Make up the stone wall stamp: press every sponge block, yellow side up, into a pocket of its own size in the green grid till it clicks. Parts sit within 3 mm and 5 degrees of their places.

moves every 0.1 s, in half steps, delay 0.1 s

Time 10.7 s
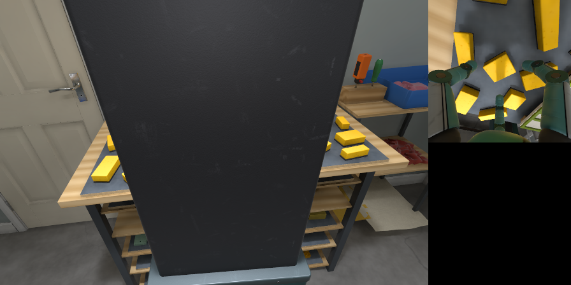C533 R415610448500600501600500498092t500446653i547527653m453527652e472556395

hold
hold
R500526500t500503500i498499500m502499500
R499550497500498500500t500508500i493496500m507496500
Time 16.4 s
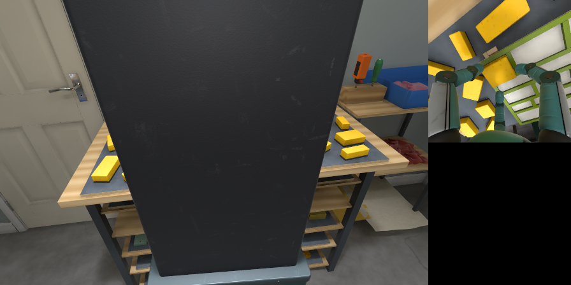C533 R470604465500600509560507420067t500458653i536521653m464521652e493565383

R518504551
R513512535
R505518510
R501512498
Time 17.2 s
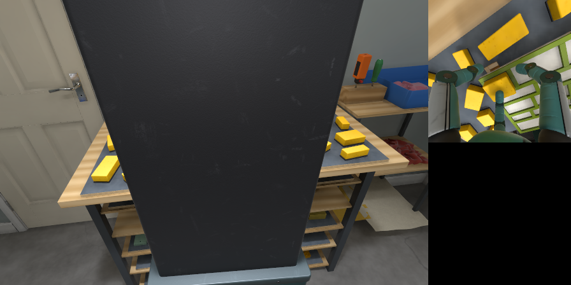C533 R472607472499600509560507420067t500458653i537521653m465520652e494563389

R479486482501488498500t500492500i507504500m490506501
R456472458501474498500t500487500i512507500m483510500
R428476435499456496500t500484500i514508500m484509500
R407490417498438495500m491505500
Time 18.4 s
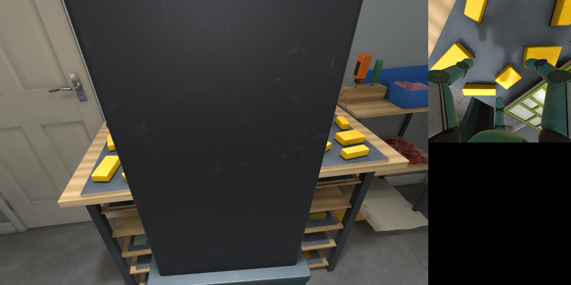C533 R421604424501600503589498545105t500439653i552530653m447531653e478563382

R404516414496426501500
R412522421496436501500
R434526442496456501500
R460524464497476501500
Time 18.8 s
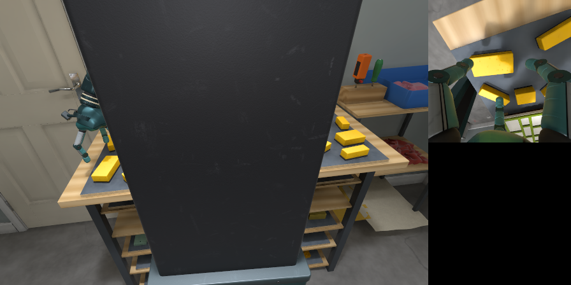C533 R403608408501600501560499580105t500439653i552530653m447531653e466559383

R482516485497490501500
hold
R500500500
hold
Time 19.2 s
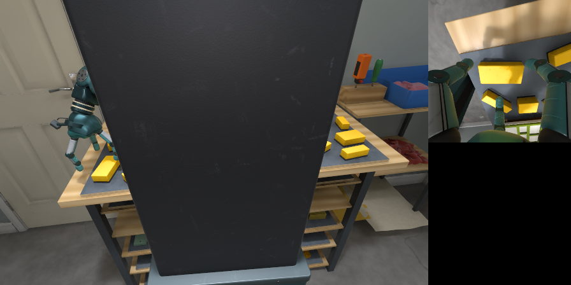C533 R400610406500600500556500583105t500439653i552530653m447531653e464558383

hold
R501526503t500508500i495497500m504498500
R501550503t500514500i490495500m509495500
R501546503i490494500m509495500
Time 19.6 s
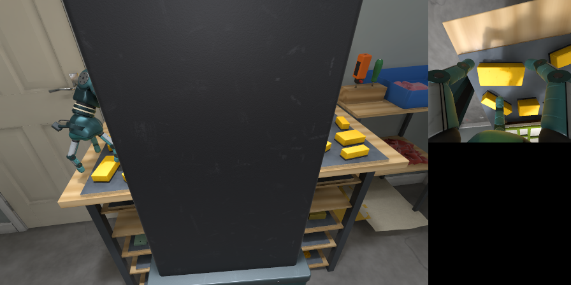C533 R400616406501600500556500583094t500446653i548528653m450529653e464558383

R501528503i490494500m510494500
Rt500505500i490494500m510494500
Rt500509500i490494500m510494500
R501500498t500512500i489494500m511494500
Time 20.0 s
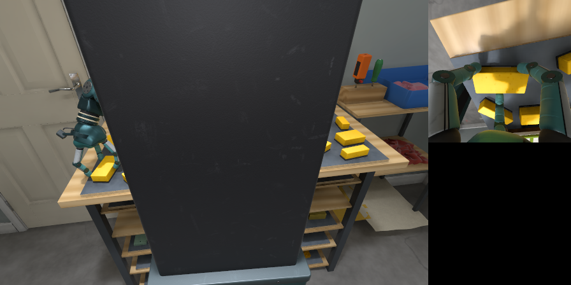C533 R401619406500600500556500583072t500456653i537522653m460523653e464558383

Rt500512500i501501500m500500499
R500500500t500501499i496498498m506497498
R502496501t500502498i493496497m510494497
R512468509502504501500
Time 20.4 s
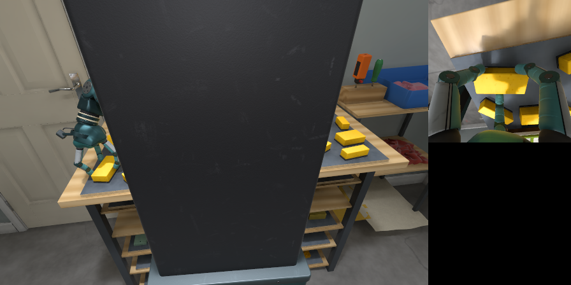C533 R401619406500600500556500583068t500459652i534520652m459523653e464558383

R529438519502510501500i495497499
R557428538502520501500
R581434553502530501500
R596450563501538503500
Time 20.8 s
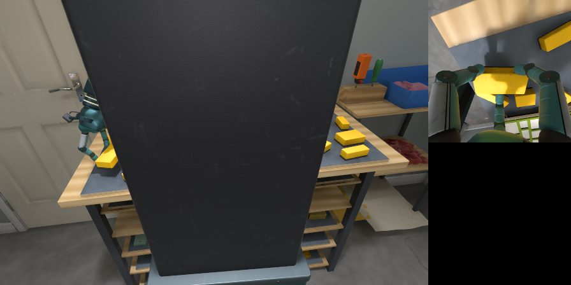C533 R411605414499600502567499574067t500460652i534520652m460523652e472561382

R603464567501544503500
R605480568502548501500
R605490568502550501500
R606496570502550501500
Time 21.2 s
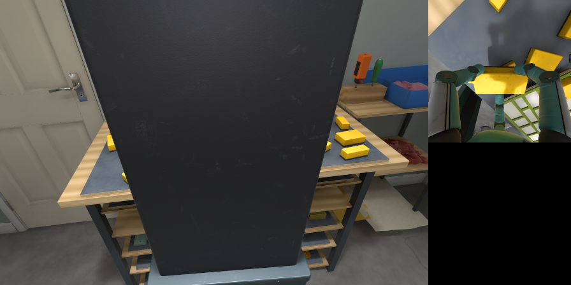C533 R434600428497600503588501547067t500460652i534520652m460523652e484564382

R606498570503552503500
R608500571503552503500
R608502571503552503500
R606500572503550503500
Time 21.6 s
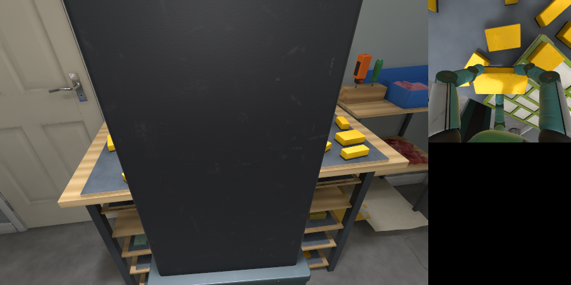C533 R456599443496600506599504511067t500460652i534520652m460523652e492565382

R608500573503550503500
R608500573501548503500
R606502570501544503500
R601504567501540503500
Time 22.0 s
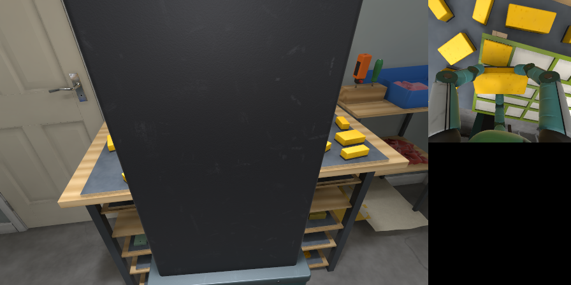C533 R479600459495600508597507476067t500460652i534520652m460523652e499564387

R589508560501534503500
R557522538502520501500
R522536515503508499500
R503528503
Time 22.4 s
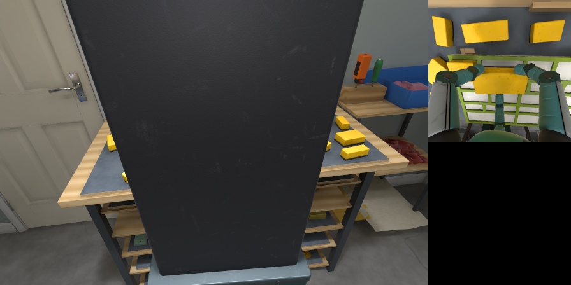C533 R492604467494599509591509460067t500460652i534520652m460523652e503562391

R498510499
hold
hold
hold
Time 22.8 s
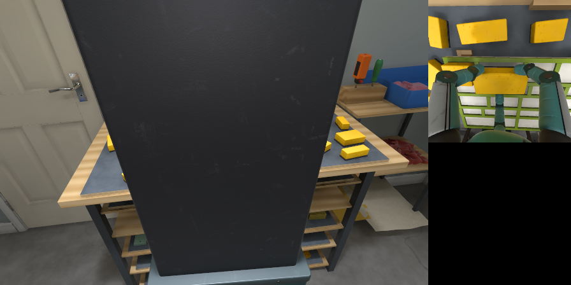C533 R492605467495599510591508460067t500460652i534520652m460523652e503562391

R499508504
R498516506499500502500
R498516506
R499512502
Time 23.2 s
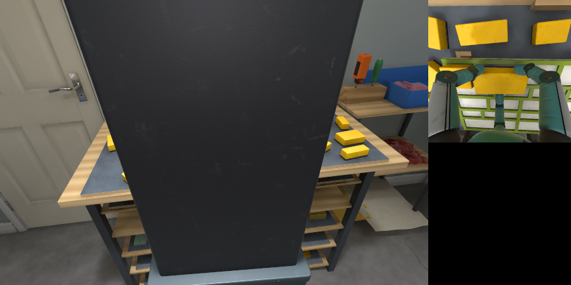C533 R492608468494599509591509460067t500460652i534520652m460523652e503562391

R503506497
R506502494
R504502495501500496500
R497506497501500492500
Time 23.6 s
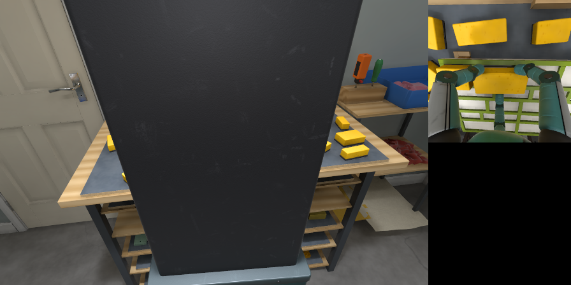C533 R492609468495599510591508460067t500459652i534520652m460523652e503563390

hold
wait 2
R499502497t500502500i496498500m508495499
Rt500498500i501501500m504498499
Rt500494500i506504500m499500500
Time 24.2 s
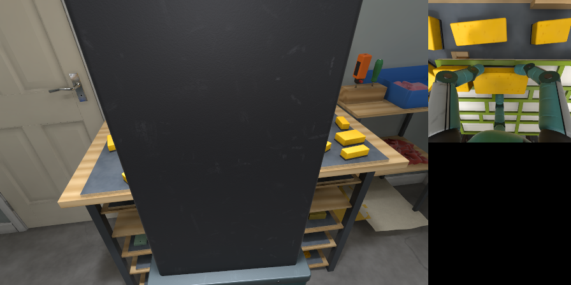C533 R492609468498599510592506461068t500459652i534520652m460523652e502563390

Rt500493500i508504500m498501500
Rt500493500i508505500
R501498498t500495500
R502482501
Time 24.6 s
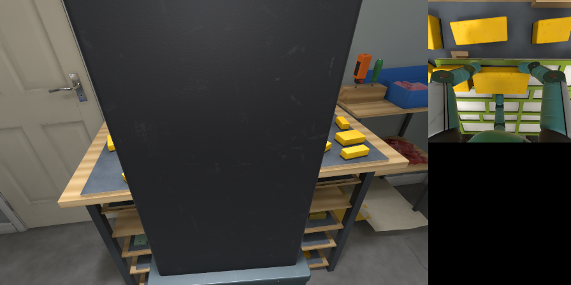C533 R492610467498600510592506460081t500451652i543525652m458524652e502563390

R501466504t500500501i500500501
R498468516
R496484528
R493496542t500501500
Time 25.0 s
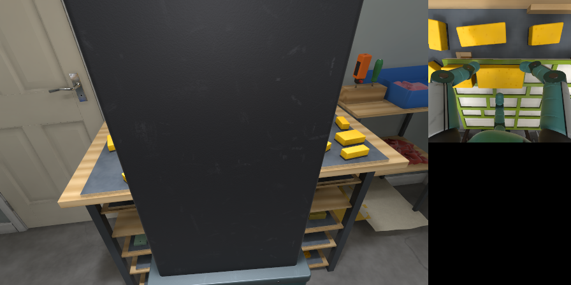C533 R492604470498599510592506460081t500451653i543525653m458524652e502561393

R494506547
R497514531
R498518510
R500512500
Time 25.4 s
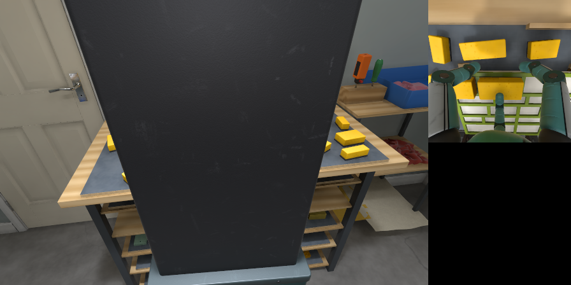C533 R491607477498600509592506460081t500451653i543525653m458524652e502558399

hold
hold
hold
R499466502t500497500i502501500m496502501
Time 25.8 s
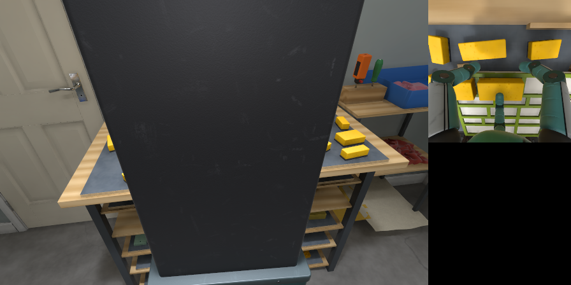C533 R491607477498600509592506460081t500451653i543525653m458524652e502558399

R499424504500504500500t500494500i505503500m493504501
R497390508500510500500
R496382511500520500500m497502500
R491402524501542503500
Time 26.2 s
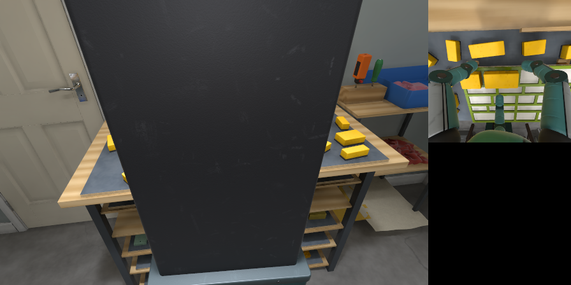C533 R490586478499599510588506453092t500446653i547527653m452528653e502556404

R487436536501560504500
R489470536501556503500
R492490529502540501500
R495498515502520501500
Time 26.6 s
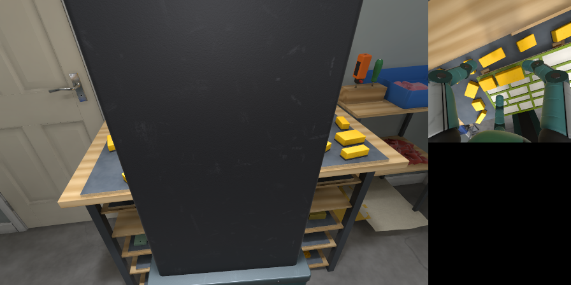C533 R488578485500599511565508424093t500445653i547527653m452528653e499553408

R499500504502506501500
R501500498
hold
R500500500 B500500501
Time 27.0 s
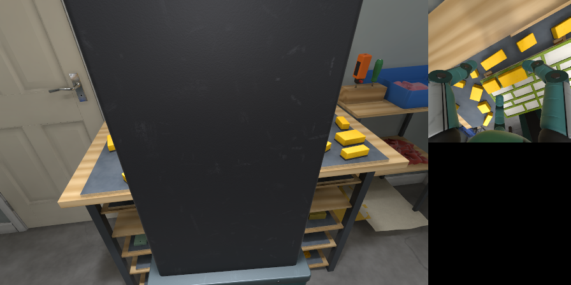C533 R488577486500599512562509422093t500445653i547527653m452528653e499553408

B500500507
B500500520
R498500499 B500500535
R496500499 B500500548
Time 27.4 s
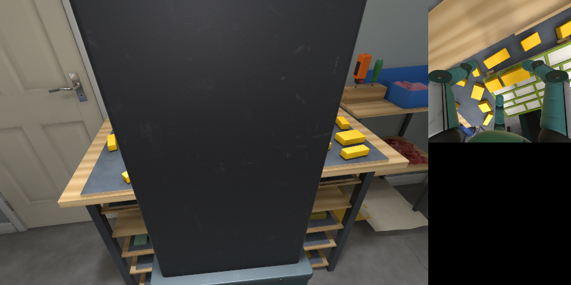C533 R480578485500599512567509426093t500445653i547527653m452528653e495553407

B500500558
R496500501 B500500566
B500500572
B500500575
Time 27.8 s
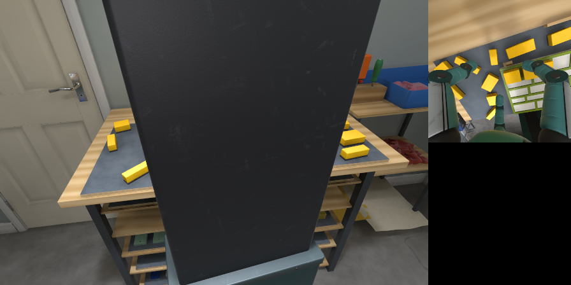C533 R452578479497599511579509440093t500445653i547527653m452528653e482553405

B500500574
B500500571
B500500565
B500500556
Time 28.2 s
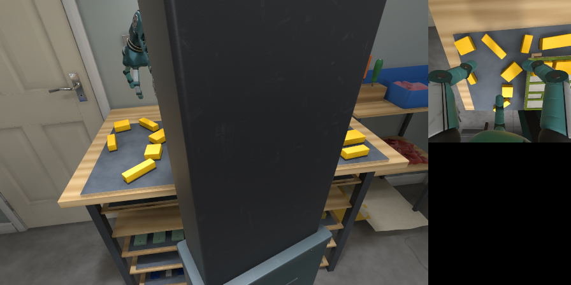C533 R423578465495599511590509458093t500445653i547527653m452528653e468553400

B500500545
B500500533
R504500501 B500500518
hold
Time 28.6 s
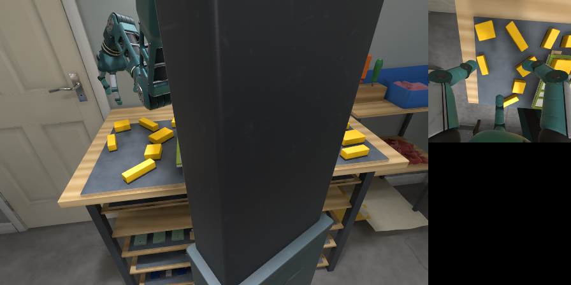C533 R410578457494599510594509468093t500445653i547527653m452528653e462553396

R504500501
hold
hold
hold
